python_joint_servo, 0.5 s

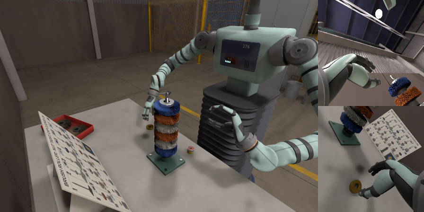R joints 18 54 -31 112 54 -66 44, 449 -252 84, 0 0 -100, 94 34 0, 52, tips 13 7 105, 20 72 105, 5 72 105. L joints 24 46 -33 89 -7 69 28, 472 155 291, 37 -93 0, 0 0 -100, 29, tips 13 -19 105, 21 -60 105, 6 -60 105. Torso joints 263. Base. Camera 914 438 585, -54 -70 -46, -79 61 0
right.servo_j([0.314, 0.936, -0.533, 1.961, 0.944, -1.148, 0.762])
right.gripper.move(0.052)
right.move_thumb(0.013, 0.007, 0.105)
right.move_index(0.020, 0.072, 0.105)
right.move_middle(0.005, 0.072, 0.105)
left.servo_j([0.414, 0.803, -0.574, 1.550, -0.125, 1.211, 0.497])
left.gripper.move(0.029)
left.move_thumb(0.013, -0.019, 0.105)
left.move_index(0.021, -0.060, 0.105)
left.move_middle(0.006, -0.060, 0.105)
torso.move(0.263)
base.move(0.000, 0.000, 0.000)

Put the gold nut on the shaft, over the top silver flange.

right.servo_j([0.289, 0.892, -0.557, 1.894, 0.873, -1.073, 0.716])
left.gripper.move(0.028)
left.move_thumb(0.013, -0.018, 0.105)
